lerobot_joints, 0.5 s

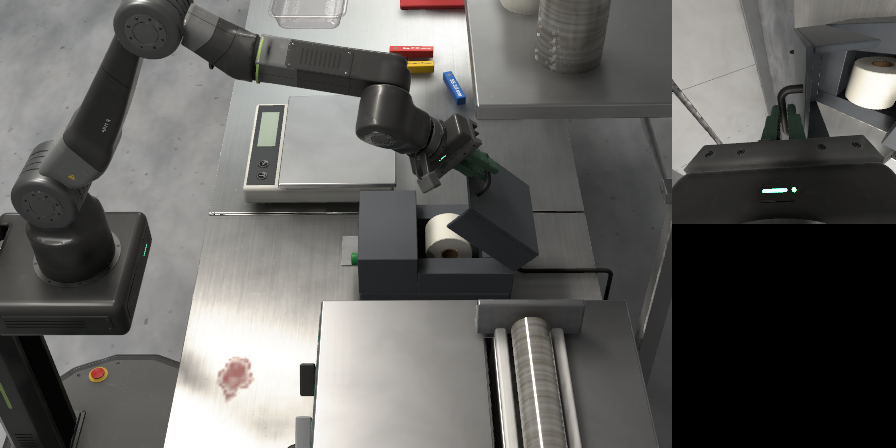R joints 5 42 57 27 37 65, 811 -63 247, 73 21 -65, -67 1 -75, 10. Torso joints 489. Camera 670 -1270 1303, -6 72 -70, 100 4 -5
{"j1.pos": 5.0, "j2.pos": 41.7, "j3.pos": 56.6, "j4.pos": 26.7, "j5.pos": 37.1, "j6.pos": 65.3, "grip.pos": 9, "t1.pos": 488.5}

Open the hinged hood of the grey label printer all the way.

{"j1.pos": 4.8, "j2.pos": 42.6, "j3.pos": 54.4, "j4.pos": 25.7, "j5.pos": 38.5, "j6.pos": 66.2, "grip.pos": 23, "t1.pos": 488.5}
